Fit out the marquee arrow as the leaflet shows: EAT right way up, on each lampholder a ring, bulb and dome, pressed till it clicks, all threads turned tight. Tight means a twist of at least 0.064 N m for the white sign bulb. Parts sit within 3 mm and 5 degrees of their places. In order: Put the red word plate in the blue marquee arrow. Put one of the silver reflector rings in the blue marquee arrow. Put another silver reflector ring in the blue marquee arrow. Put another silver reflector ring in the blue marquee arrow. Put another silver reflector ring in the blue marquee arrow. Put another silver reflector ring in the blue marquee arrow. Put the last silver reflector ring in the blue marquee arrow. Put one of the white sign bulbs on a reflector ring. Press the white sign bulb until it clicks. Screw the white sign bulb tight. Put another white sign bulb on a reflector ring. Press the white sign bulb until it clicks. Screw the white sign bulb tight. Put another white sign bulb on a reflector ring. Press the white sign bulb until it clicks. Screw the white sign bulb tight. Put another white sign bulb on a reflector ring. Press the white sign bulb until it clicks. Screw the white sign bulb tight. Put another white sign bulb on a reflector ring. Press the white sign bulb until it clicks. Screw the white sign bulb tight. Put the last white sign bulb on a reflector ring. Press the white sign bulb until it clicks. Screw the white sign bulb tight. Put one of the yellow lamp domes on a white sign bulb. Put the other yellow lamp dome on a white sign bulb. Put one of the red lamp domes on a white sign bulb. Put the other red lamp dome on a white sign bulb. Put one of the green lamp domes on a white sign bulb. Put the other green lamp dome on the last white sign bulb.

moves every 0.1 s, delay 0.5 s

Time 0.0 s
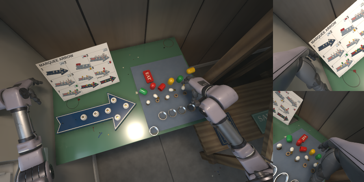C569 R570665312500600500473500596096t515488623i526605624m505606625r484606622l460602603e614636219 L368665311500600500527500404096t515512623i526395624m505394625r484394622l460398603e411637219

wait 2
Rr501490501l500498501
Rr504458494l505476507
Rr505437467l511447495
Rr503449447l512440467
Rr501478457l507462454
Rr500496479l502490466
Rr500499493l499501485
Rr500500495l500501493
L505501495498500500500
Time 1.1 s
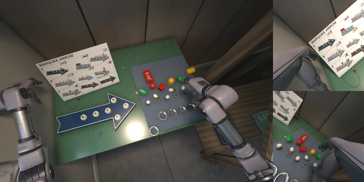C569 R570665312500600500473500596096t515488623i526605624m505606625r488563614l466575610e614636219 L368665311500600500527500404096t515512623i526395624m505394625r484394622l460398603e411637219

L512504487496501501500
L520507476493502502500
L527508466490502502500
L531507460488502502500
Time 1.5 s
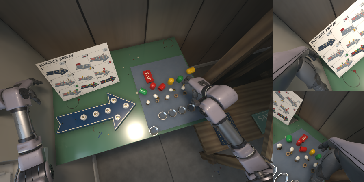C569 R570665312500600500473500596096t515488623i526605624m505606625r489539570l473538564e614636219 L368665311500600500527500404096t515512623i526395624m505394625r484394622l460398603e411637219

L531506458488502502500
L529505455488501502500
L527503454488499501500
L526502454489499501500
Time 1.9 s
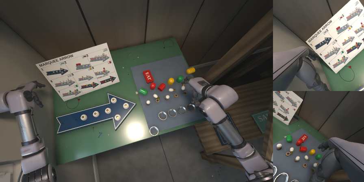C569 R570665312500600500473500596096t515488623i526605624m505606625r489540566l473538559e614636219 L373667306498600494526495403096t515512623i526395624m505394625r484394622l460398603e413640215

L525501454489498501500
L524500452489498500500
L524498452490497500500
L523496453493497501500
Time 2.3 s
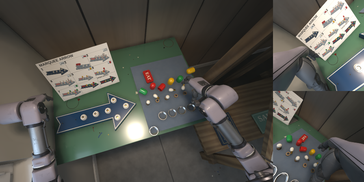C569 R570665312500600500473500596096t515488623i526605624m505606625r489540566l473538559e614636219 L386669287494597478524480405096t515512623i526395624m505394625r484394622l460398603e421646204

L526494453497496502500
L525498452498495502500
L521506453496495501500
L517514454492495499500
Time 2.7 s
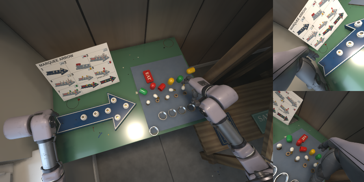C569 R570665312500600500473500596096t515488623i526605624m505606625r489540566l473538559e614636219 L397669266494593464527467410096t515512623i526395624m505394625r484394622l460398603e428650193

L515519454489494498500
L515521454488494498500
L517520453487494498500
L518517453487495498500
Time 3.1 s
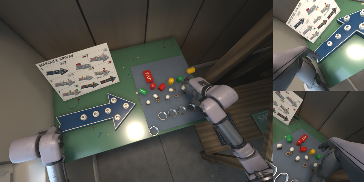C569 R570665312500600500473500596096t515488623i526605624m505606625r489540566l473538559e614636219 L407667246493591458533463413096t515512623i526395624m505394625r484394622l460398603e439651177

L519515454488496497500
L520516455488497496500
L521518458487497495500
L520525461486498493500
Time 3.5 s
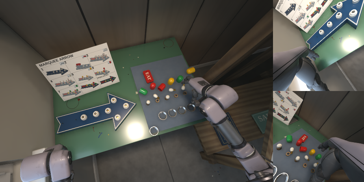C569 R570665312500600500473500596096t515488623i526605624m505606625r489540566l473538559e614636219 L415674225498584446539451422096t515512623i526395624m505394625r484394622l460398603e448648161

L517533465485499493500
L513540472488500494500
L512546482495502495500
L511550485499503495500
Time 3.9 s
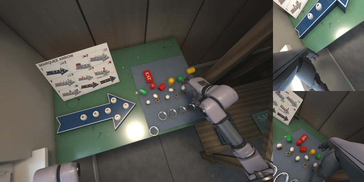C569 R570665312500600500473500596096t515488623i526605624m505606625r489540566l473538559e614636219 L423681205506573432541436435096t515512623i526395624m505394625r484394622l460398603e459642149

L511551484500502495500
L512550483501502495500
L513549482502502495500
L515549480502501495500
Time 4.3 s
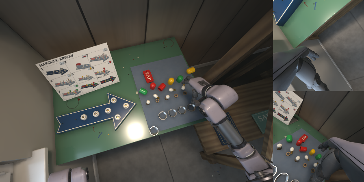C569 R570665312500600500473500596096t515488623i526605624m505606625r489540566l473538559e614636219 L431694189513557419536421450096t515512623i526395624m505394625r484394622l460398603e464638144

L515546479503500496500
L515545477503500496500
L516543475503500496500
L517541473503499496500
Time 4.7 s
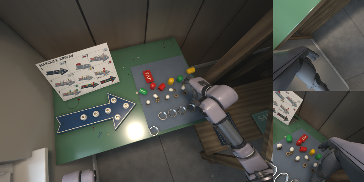C569 R570665312500600500473500596096t515488623i526605624m505606625r489540566l473538559e614636219 L436716182515554417528417451096t515512623i526395624m505394625r484394622l460398603e466638144

L519539470504498496500
L519537467504498497500
L519536465504497498500
L519533464504496498500
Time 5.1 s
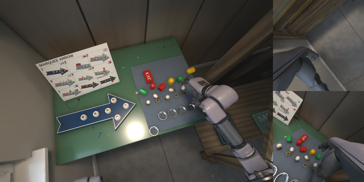C569 R570665312500600500473500596096t515488623i526605624m505606625r489540566l473538559e614636219 L442737173518555418521417449096t515512623i526395624m505394625r484394622l460398603e467639145

L519530460503496499500
L515524462503496500500
L511516471503497500500
L506508482502498500500
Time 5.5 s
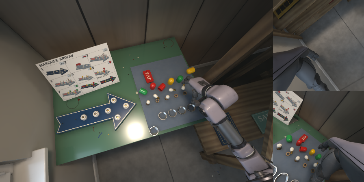C569 R570665312500600500473500596096t515488623i526605624m505606625r489540566l473538559e614636219 L450754160523557421517418446096t515512623i526395624m505394625r484394622l460398603e467640147

L503503493
hold
hold
hold
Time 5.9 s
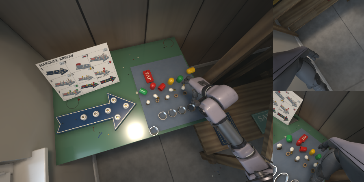C569 R570665312500600500473500596096t515488623i526605624m505606625r489540566l473538559e614636219 L458767144529559425519420444096t515512623i526395624m505394625r484394622l460398603e466642150

R500497500 L500497500
R500490500e501490500 L500490500e501490499
R500483500e499482500 L500483500e500482501
R500480500e498479499 L500480500e500479502
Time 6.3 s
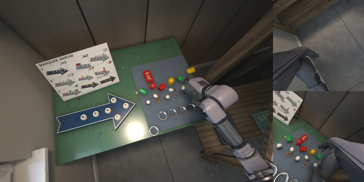C569 R570665312500600500473500596096t515488623i526605624m505606625r489540566l473538559e614636219 L460769139530561427520421442096t515512623i526395624m505394625r484394622l460398603e465643151

R500484500e498483499 L499483500e499483503
R500490500e499489499 L500490500e500490502
hold
hold
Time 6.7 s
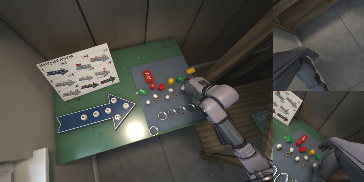C569 R570663312500600500473500596096t515488623i526605624m505606625r489540566l473538559e614636219 L460767139530561427520421443096t515512623i526395624m505394625r484394622l460398603e466642150

hold
hold
hold
B500500503
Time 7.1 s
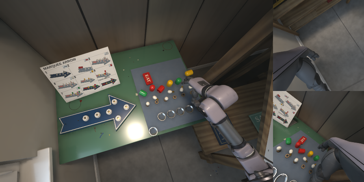C569 R573668315500600500472500596096t515488623i526605624m505606625r489540566l473538559e617638221 L464772141531561427520421443096t515512623i526395624m505394625r484394622l460398603e469645153

B500500509
B499501517
B498501525
B498501533
B498502542
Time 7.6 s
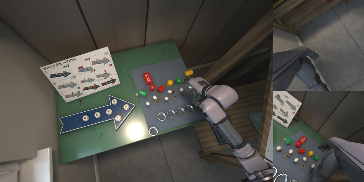C569 R573667315500600500472500596096t515488623i526605624m505606625r489540566l473538559e617638222 L464772141531561427520421443096t515512623i526395624m505394625r484394622l460398603e470645152

B497502548
B497502554
B496502561
B496503568
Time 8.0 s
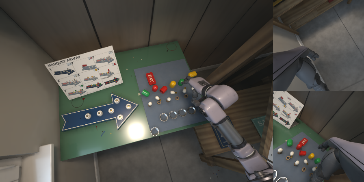C569 R566664311500600500472500596096t515488623i526605624m505606625r489540566l473538559e610634218 L457768137531561427520421443096t515512623i526395624m505394625r484394622l460398603e462641148

B496503571
B496503575
B495503579
B495503581
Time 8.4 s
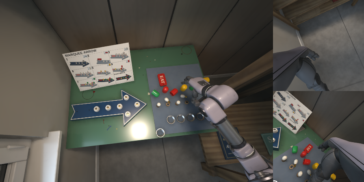C569 R569665314500600500471500596096t515488623i526605624m505606625r489540566l473538559e614636221 L463769138532561427521421443096t515512623i526395624m505394625r484394622l460398603e468642150

B495503581
B495503583
B495503585
B495503583
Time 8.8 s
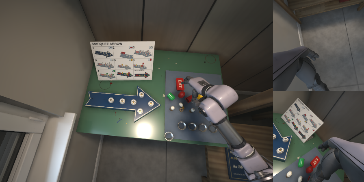C568 R565661316500600500471500596096t515488623i526605624m505606625r489540566l473538559e610632223 L458766141532561427521421443096t515512623i526395624m505394625r484394622l460398603e464639152

B495503582
B495502577
B496502575
B496503572
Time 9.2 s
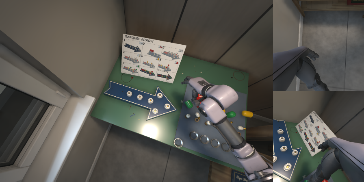C569 R564663316500600500470500595096t515488623i526605624m505606625r489540566l473538559e610635224 L460768139533561428522421443096t515512623i526395624m505394625r484394622l460398603e465641151

B496503567
B496502560
B497502556
B497502550
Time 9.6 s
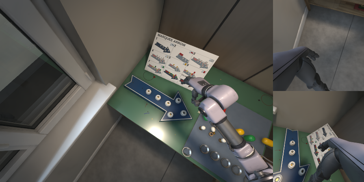C568 R562662318500600500471500596096t515488623i526605624m505606625r489540566l473538559e608633226 L456766143532561427521421443096t515512623i526395624m505394625r484394622l460398603e461639154

B498502541
B498501534
B499501526
B499501518
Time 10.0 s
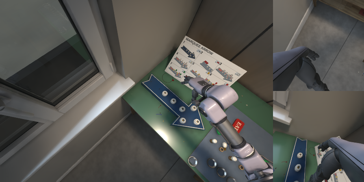C569 R567663312500600500471500596096t515488623i526605624m505606625r489540566l473538559e613634219 L461767137532561427521421443096t515512623i526395624m505394625r484394622l460398603e466640148

B499500510
hold
hold
hold
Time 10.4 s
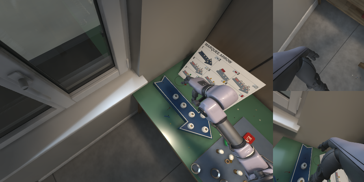C569 R567665316500600500472500596096t515488623i526605624m505606625r489540566l473538559e611636223 L459769141531561427520421443096t515512623i526395624m505394625r484394622l460398603e464642153

hold
hold
R506502497500504500500t500501500i500499500m500499500
R512506493500508500500t500504501i500496501m500495500
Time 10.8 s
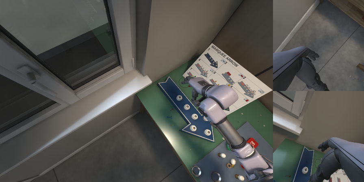C569 R573665315500600500472500596096t515488623i526605624m505606625r489540566l473538559e618636222 L465769141531561427520421443096t515512623i526395624m505394625r484394622l460398603e470643152

R519509488500513500500t500508501i499493501m500492500
R524511485500517500500t500510501i499490501m500490500
R526513483500519500500t500511500i499489500m500489500
R527513483500520500500t500502500i500496500m500499500
